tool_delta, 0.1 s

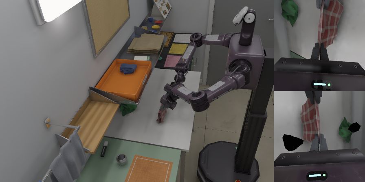R 113 1181 1455, -58 80 -15, -81 -54 24, 3. L 84 1183 1352, -49 84 22, 81 53 -24, 4. Base. Camera 1324, -5 59 80, 100 8 0

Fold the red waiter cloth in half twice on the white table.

R500481498494500498497 L500517499506500500497 B500500500
